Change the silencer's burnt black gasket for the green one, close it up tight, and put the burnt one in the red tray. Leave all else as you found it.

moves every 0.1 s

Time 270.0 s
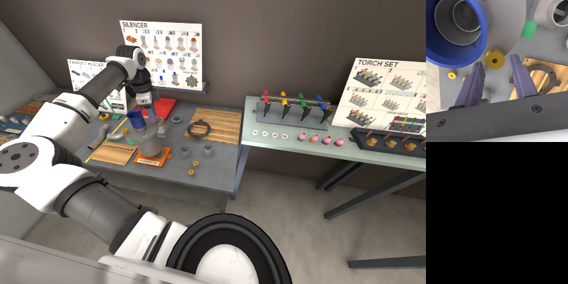C549 R445602373500600500465500594034e431558284 E511549

R502498501500441500500
R501499501501440500500
R500500500501440500500
R500500500500440500500
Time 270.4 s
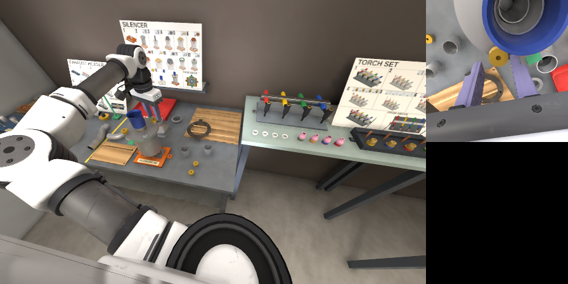C549 R446601373500600500410500544034e432554284 E511549

R500500500500440500500e501496499
R500500500500440501500
R500500499500440500500
R500500500501440500500
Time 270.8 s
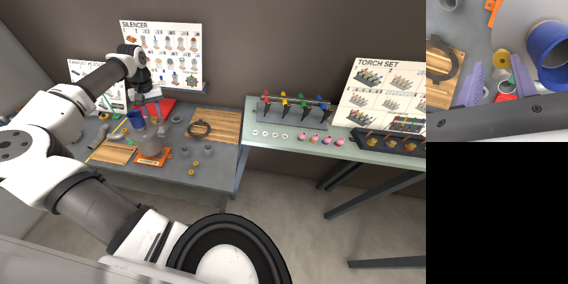C549 R446601373500600500409500459034e433551284 E511549

R499500500501440501500
R500500500500440500500
R500500500500440500500e502495500
R500500500500441500500e500501500
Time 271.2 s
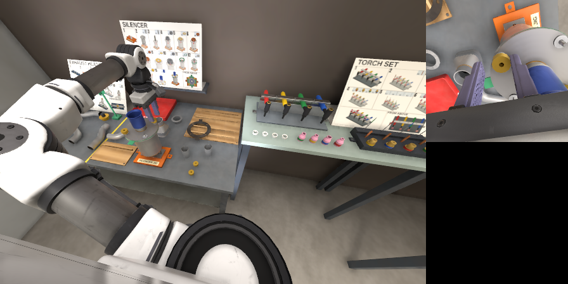C549 R446601373500600500484500401034e434547283 E511549

R500500500500441500500e498506501
R500500500500440500500
R498502499500440501500
R497504497500442501500e502492497
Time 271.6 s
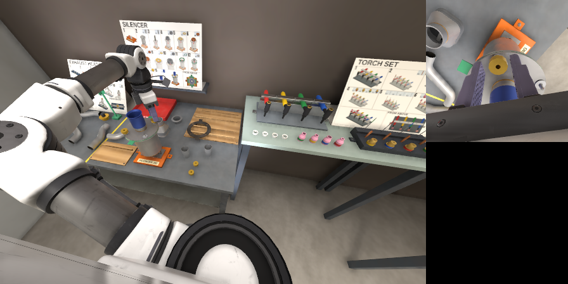C549 R445602373499600500565500424034e435547283 E511549

R497507497500452500500
R497509498500465500465
R498507499500481500500
hold
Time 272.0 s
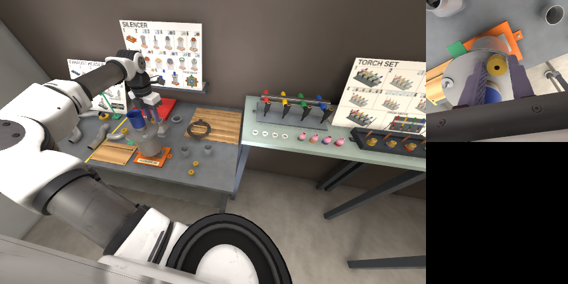C549 R444605372500600500591500459025e435545282 E511549

hold
hold
hold
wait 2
R500500500500512500500
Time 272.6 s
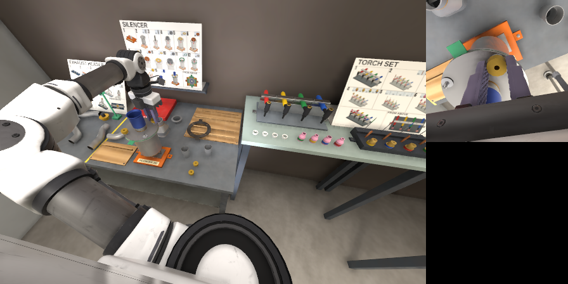C549 R444605372500600500590500457024e435545282 E511549

R500500500500526500500
R500500500500542500500
R501500500500553500500
R501500500500559500500
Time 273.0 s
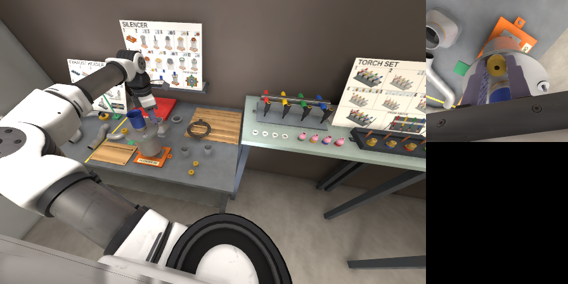C549 R444605372500600500555500417024e433548282 E511549

R501500500500560499500
R501500500499560499500
R501500500499560500500
R501500500500560500500
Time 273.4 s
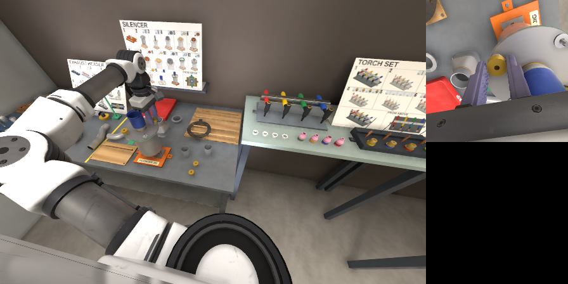C549 R444605372500600500461500408024e432553282 E511549

R501500500500560500500
R501500500499560500500
R501500500499560500500
R501500499499560500500
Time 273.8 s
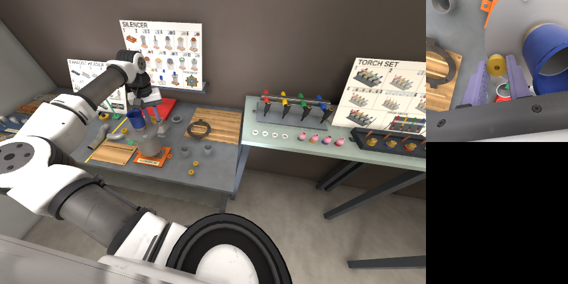C549 R444605372500600500408500461024e431557283 E511549

R501500499499560500500
R500500499499560500500
R500500500499560500500
R500500500499560500500
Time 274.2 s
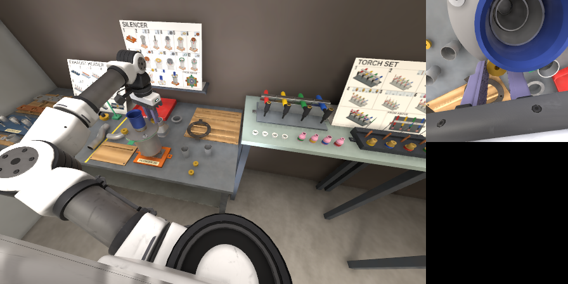C549 R444605372499600500417499555024e430560283 E511549

R500500500499560499500
R500500500500560499500
R500500500500558500500
R500500500500548500500
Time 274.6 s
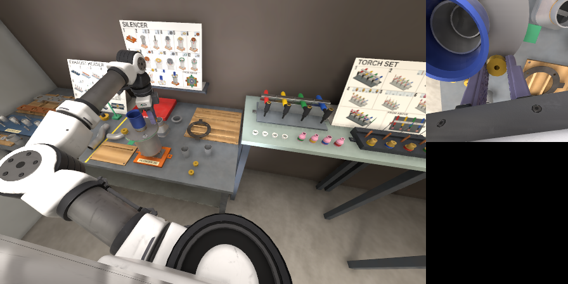C549 R444605372500600500477500597024e430563284 E511549

R500500500500535500511
R500500500500519500500
hold
hold
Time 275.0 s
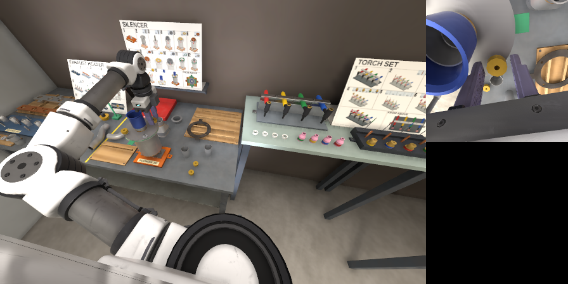C549 R444605372500600500510500600035e430564284 E511549

hold
hold
R500499500500498500500
R501495501500488500500
R502491502500475500500e502497503
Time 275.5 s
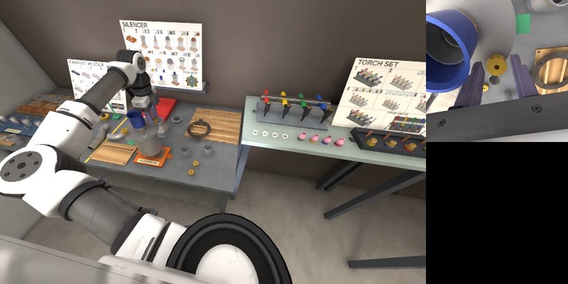C549 R444604372500600500503500600035e430563284 E511549

R503491502500459500500
R503495502500447500500
R502498502500441500500
R501499501500440500500
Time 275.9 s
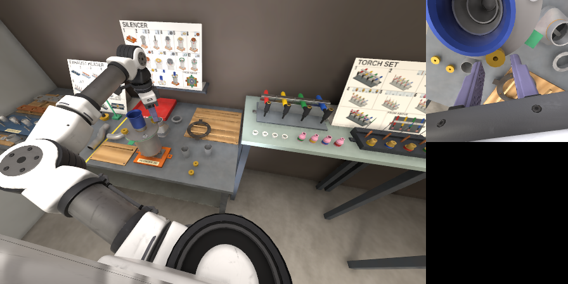C549 R446602373500600500437500578035e431561285 E511549

R500500500500440500500
R500500500500440500500
R500500500501440500500
R500500500500440501500
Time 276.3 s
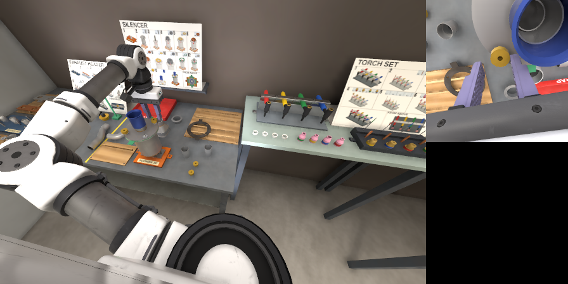C549 R446602373500600500401500512035e432557284 E511549

R500500499500440500500
R500500500500440500500
R499500500500440501500
R500500500500440501500
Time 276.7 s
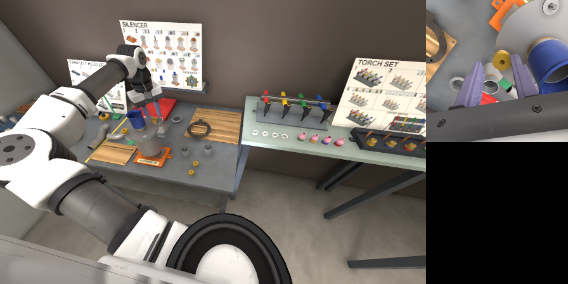C549 R446602373500600500427500431035e433553284 E511549

R500500499501440500500
R500500500501441500500
R500500500500441500500
R500500500500440500500
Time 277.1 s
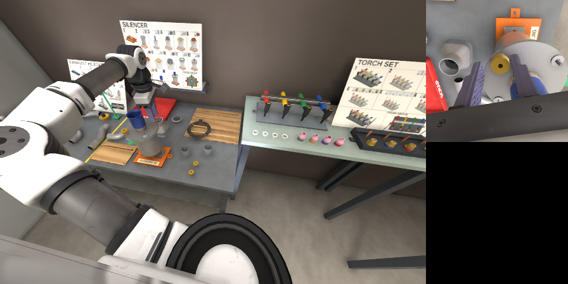C549 R446602373500600500516500401035e434548283 E511549

R498502499500440500500
R497504498500442500500e502492497
R497507497500452500500e501495498
R497509497500465500465e500498497
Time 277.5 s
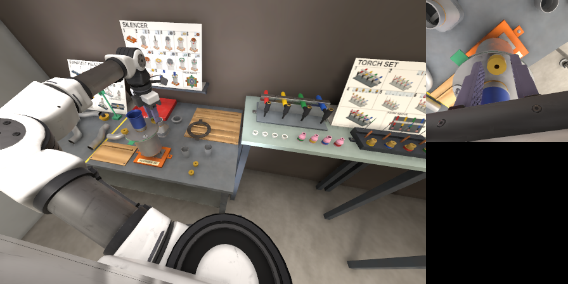C549 R445603372500600500583500444035e435545282 E511549

R498507499500481500500
hold
hold
hold
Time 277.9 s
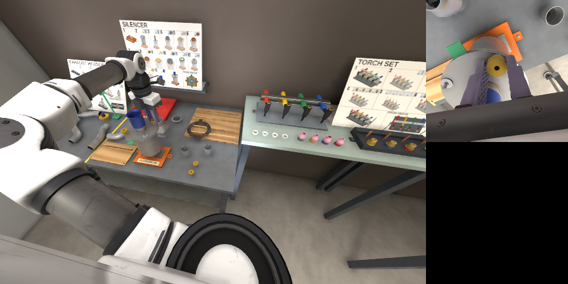C549 R444605372500600500591500459025e435544282 E511549

hold
hold
hold
R500499500500513500500
R500499500500528500500
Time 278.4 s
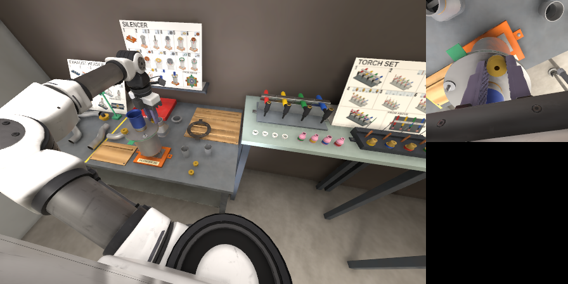C549 R444605372500600500588500452024e435545282 E511549

R500499500500544500500
R500499500500555500500
R501499500500560500500
R501499500500561500500
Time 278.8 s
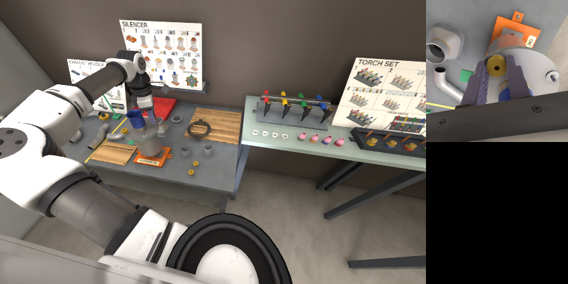C549 R444605372500600500533500406024e433549282 E511549

R501499500500561500500
R501499499500561499500
R501499499499561499500
R501499499499561499500
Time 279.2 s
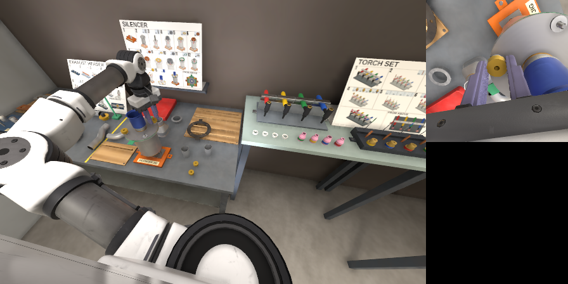C549 R444605372500600500438500421024e432554282 E511549

R501499499500562500500
R501499499500562500500
R500499499499561500500
R500499499499561500500
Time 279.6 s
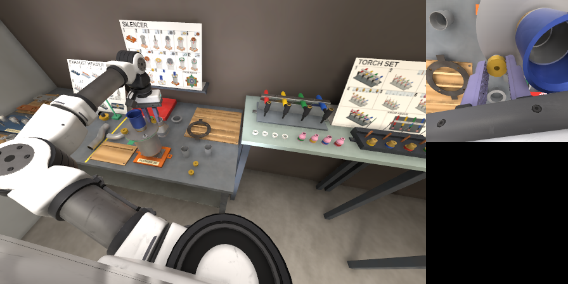C549 R444605372500600500400500499024e431558282 E511549

R500499499499561500500
R500499499499559500500
R500499499499549500500
R500499500500536500500
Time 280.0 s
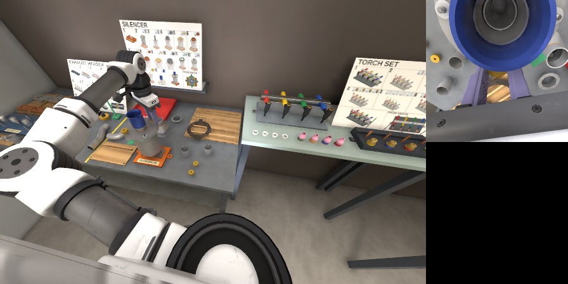C549 R444605372500600500427500569024e430561283 E511549

R500499500500521500500
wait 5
R500498500
hold
hold
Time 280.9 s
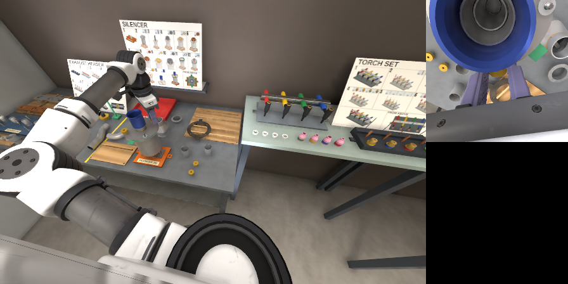C549 R444605372500600500436500577024e430561283 E511549

R500498500500515500500
R500498500500530500500
R500498500500537500500
R500498501500537500500
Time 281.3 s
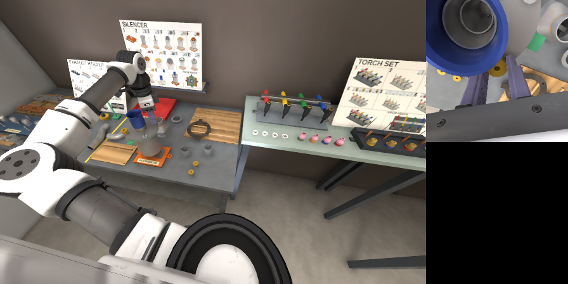C549 R444605372500600500464500593025e430562283 E511549

R500498501500537500500
R500499501500534500510
R500499501500522500500
hold
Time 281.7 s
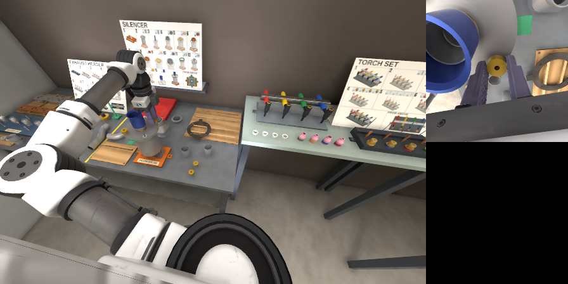C549 R444605372500600500505500600024e430563284 E511549

hold
R500500500500501500500
hold
R500498499
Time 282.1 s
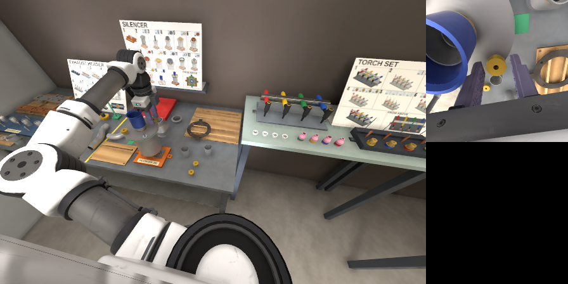C549 R444605372500600500510500600035e430563284 E511549

R500487500
R501475499500499500500e505477499
R505474497500493500500e505475497
R511482493500486500505
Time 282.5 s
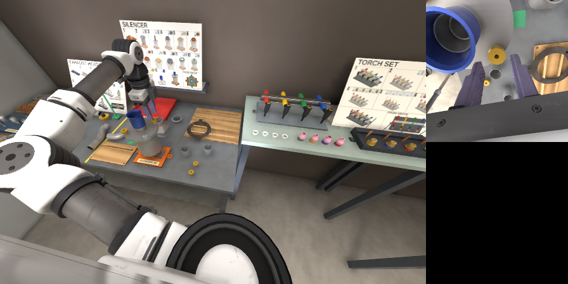C549 R445597371500600500506500600035e431556284 E511549

R522499487500474500500
R532513481500462500500
R539521477500454500500
R542524476500450500500
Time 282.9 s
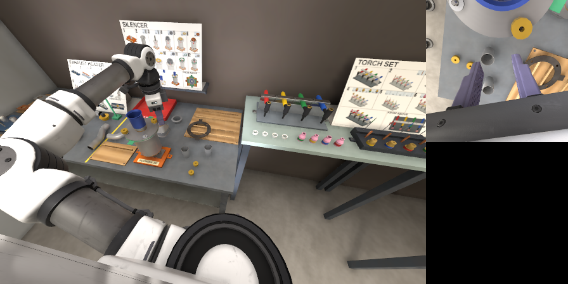C549 R457600364500600500457500590040e430554279 E511549

R543525475500449500500
R543525475500449499500
R541527476500450499500
R538530477500453500500e500500500
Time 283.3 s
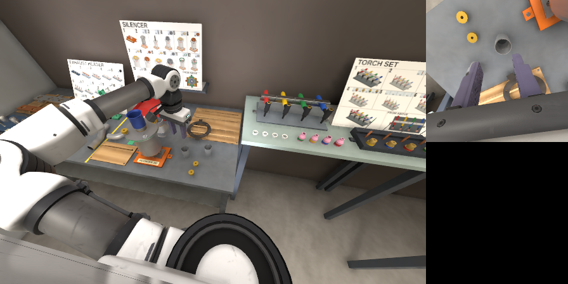C549 R475611354500600500407500538040e430551276 E511549

R532538481500462500500e497514505
R524545487500472499500e496521508
R515550492500483499500e497521509
R508550496500491500500e497522509
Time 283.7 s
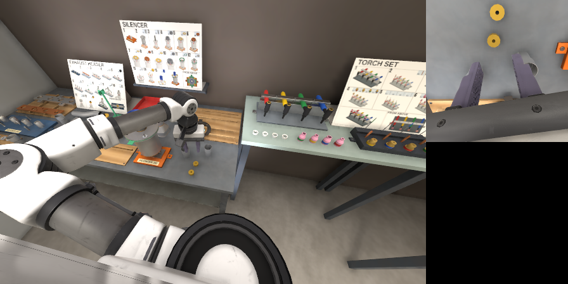C549 R486630348500600500400500496040e429558279 E511549

R503542498
R500530500
R500515500
hold
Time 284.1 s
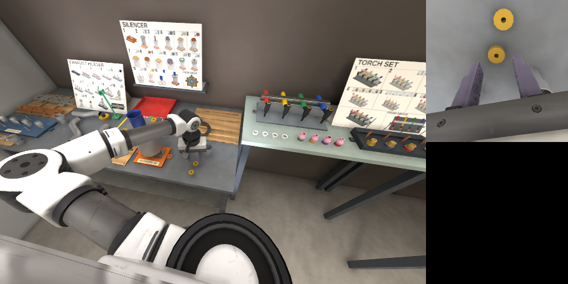C549 R487643347500600500400500493040e429564281 E511549

R500500500
hold
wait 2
R500510500
R500521501
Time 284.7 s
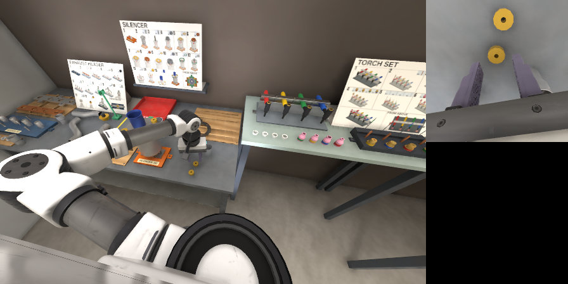C549 R486645347500600500400500493040e428565282 E511549

R501523501
R500517500
R500509500
hold
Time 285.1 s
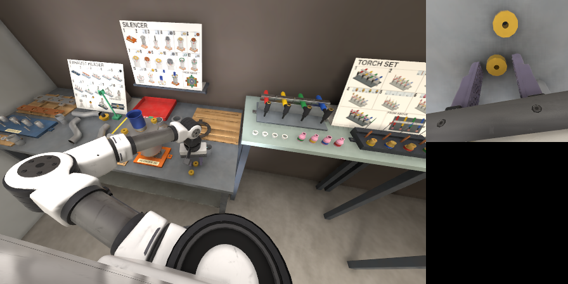C549 R487652347500600500400500493040e429569283 E511549

hold
R500500500501500500460
hold
hold
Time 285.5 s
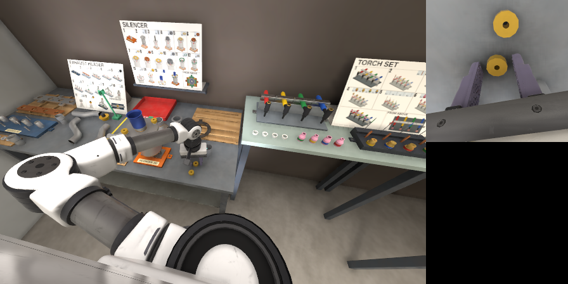C549 R487653347500600500400500493040e428569283 E511549

hold
hold
hold
hold
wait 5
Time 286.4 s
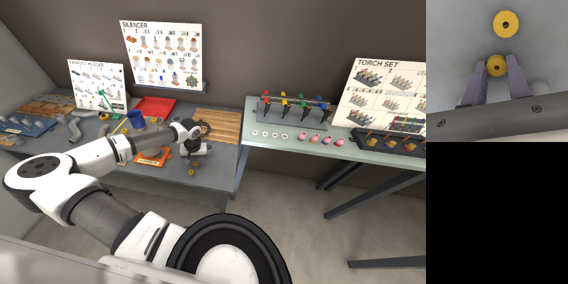C549 R487653347500600500400500493024e428569283 E511549

R499488500
R499474500
R499460500500499500500
R498452501499498500500
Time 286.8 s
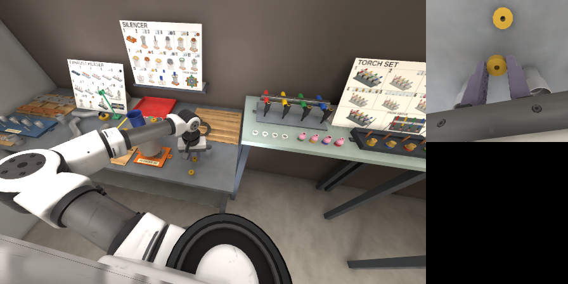C549 R486640347500600501400500492024e428563281 E511549

R493449501499495500500
R487450501500490500500
R477454501500482500500
R469459502500475500500
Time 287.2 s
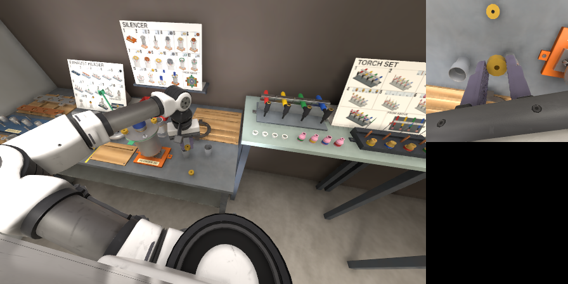C549 R481622348500600500403500477024e429552274 E511549

R462466504500470500500e496495480
R457471504500466500500e494504482
R454474504499464500500e497497483
R453474503499464501500e501488485
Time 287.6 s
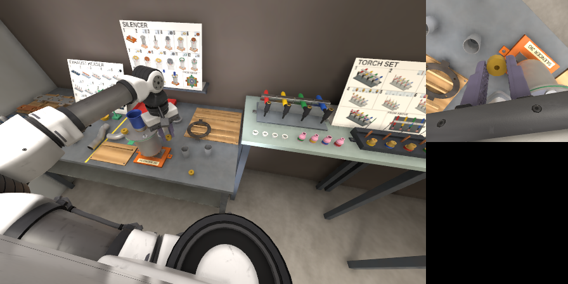C549 R461607349501600500429500429024e428550266 E511549

R454474503500464501500e500494489
R455475504501465501500e498501492
R460479503500469500500e500498496
R468483502500475500500e502493497
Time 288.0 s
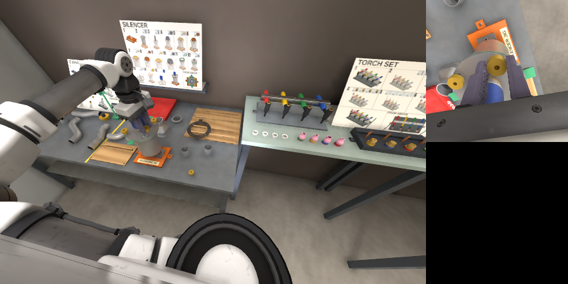C549 R443597351501600500470500405024e427549262 E511549

R482490501500486501500
R494496501500495501500
hold
hold
hold
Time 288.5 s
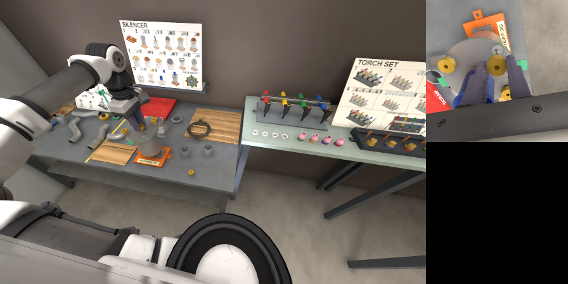C549 R440595351500600500478500402024e428547262 E511549

R500502500
R500505500
R500506500
R500505500
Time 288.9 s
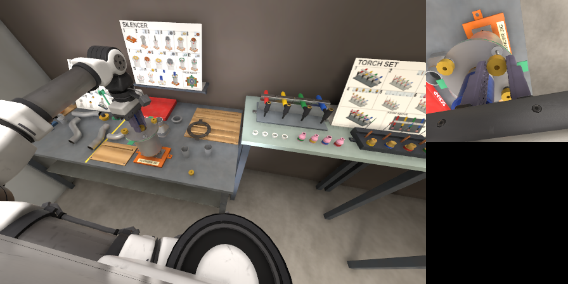C549 R440597351500600500478500402024e428548262 E511549

R500505500
R500505500
R499506500
R499505500
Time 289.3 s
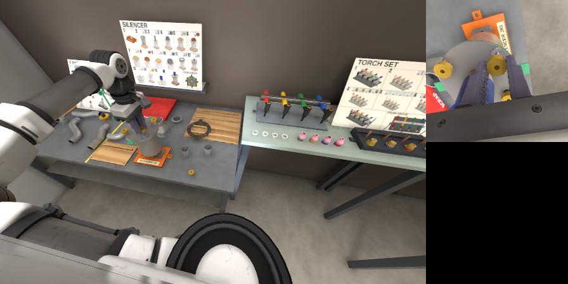C549 R440599351500600500478500402024e427548262 E511549

R500505500
R500505500
R500505500
R500505500
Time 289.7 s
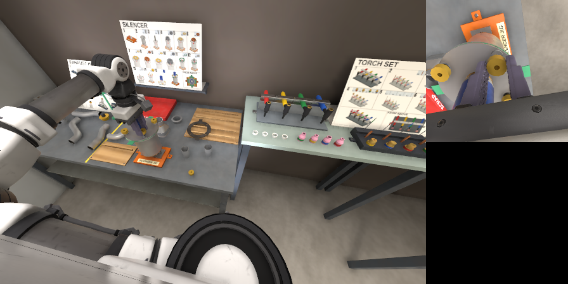C549 R440601351500600500478500402024e427549262 E511549

R500505500
R500505500
R500505500
R500505500
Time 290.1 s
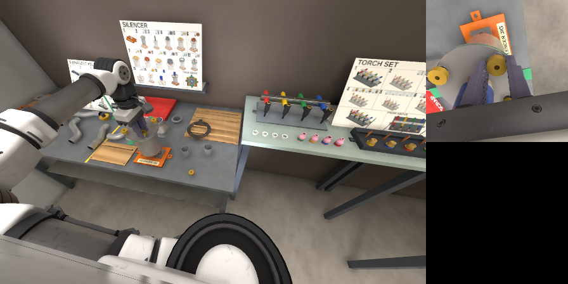C549 R440603351500600500478500402024e427550262 E511549

R500506500
R500505500
hold
hold
R500502500500515500500
